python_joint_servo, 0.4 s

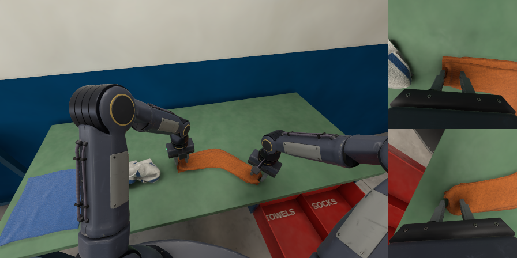R joints 13 39 20 104 -44 50 -114, 464 -193 845, 0 0 -100, 49 87 0, 36. L joints -16 42 -10 99 -19 44 50, 480 144 845, 0 0 -100, 46 -89 0, 36. Torso joints 486. Base. Camera 53 13 1502, 69 12 -71, 17 -99 0
right.servo_j([0.220, 0.679, 0.355, 1.807, -0.773, 0.874, -1.997])
right.gripper.move(0.036)
left.servo_j([-0.281, 0.737, -0.175, 1.724, -0.331, 0.769, 0.876])
left.gripper.move(0.036)
torso.move(0.486)
base.move(0.000, 0.000, 0.000)

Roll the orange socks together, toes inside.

right.servo_j([0.198, 0.668, 0.375, 1.776, -0.745, 0.925, -2.000])
right.gripper.move(0.042)
left.servo_j([-0.317, 0.626, -0.165, 1.690, -0.313, 0.921, 0.861])
